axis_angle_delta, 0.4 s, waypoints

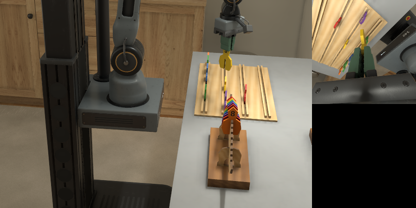R 408 18 258, -1 1 -100, -70 -71 0, 6. Base. Camera 299 -1675 888, -7 89 -46, 100 9 2

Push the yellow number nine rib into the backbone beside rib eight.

position: -0.8 -14.7 1.8; rotation: -0.03 -0.01 1.00 17.6; gripper: 0.0
